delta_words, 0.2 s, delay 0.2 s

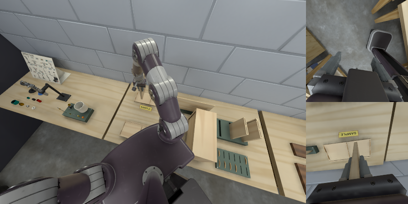R -100 699 526, 0 100 9, -98 -2 18, 19. L -473 651 -194, 0 100 0, 82 0 57, 94. Base. Head -34 60. Camera 1730, 0 87 50, 100 0 0

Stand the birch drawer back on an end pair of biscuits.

R left 80 down 69 away 29 tipnear 1 cw 2 close 19 L right 0 tipaway 0 B500500500
